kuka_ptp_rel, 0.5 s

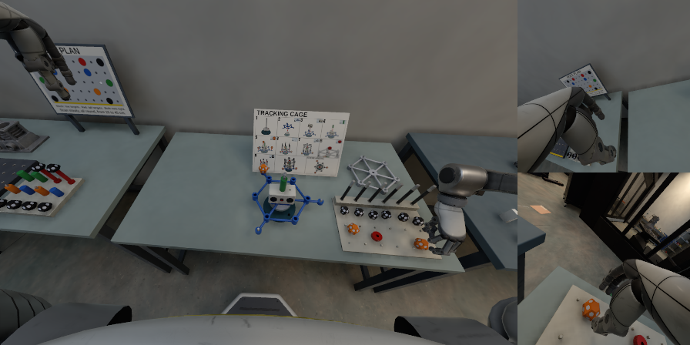R joints 54 83 -97 73 -69 84 1, 375 -590 857, -1 0 -100, -99 14 1, 52, tips 13 17 134, 26 85 135, 7 85 135, -10 43 71. L joints 89 104 -60 134 84 -91 81, 503 416 1312, 0 0 -100, -87 -49 0, 35, tips 13 -16 134, 16 -87 136, 7 -47 80, -11 -43 71. Torso joints 791. Base. Camera 131 1 1485, 64 2 -77, 3 -100 0

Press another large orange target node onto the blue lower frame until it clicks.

R: PTP_REL {A1 -0.31, A2 -0.30, A3 -0.01, A4 -0.64, A5 0.26, A6 0.05, A7 -0.37}
R: GRIP(52.3)
L: PTP_REL {A1 -0.03, A2 0.02, A3 -0.01, A4 0.07, A5 -0.03, A6 0.04, A7 0.05}
L: GRIP(34.9)
